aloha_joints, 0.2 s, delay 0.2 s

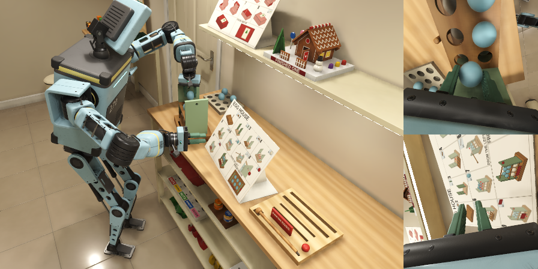R joints 102 40 -121 120 -30 -70 28, 547 -121 164, 96 29 -4, -4 0 -100, 20. L joints 132 41 -113 114 101 -87 -23, 429 220 201, 1 19 -98, -100 1 -1, 42. Torso joints 479. Base. Camera 693 -1254 999, -11 81 -58, 99 14 1
[2.296, 0.713, -1.968, 1.982, 1.757, -1.524, -0.395, 0.38, 1.776, 0.703, -2.114, 2.096, -0.516, -1.229, 0.494, 0.18, 0.479, 0.000, 0.000, 0.000]

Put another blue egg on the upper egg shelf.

[2.272, 0.713, -2.011, 2.096, 1.718, -1.459, -0.285, 0.36, 1.780, 0.704, -2.112, 2.099, -0.513, -1.230, 0.491, 0.17, 0.478, 0.000, 0.000, 0.000]
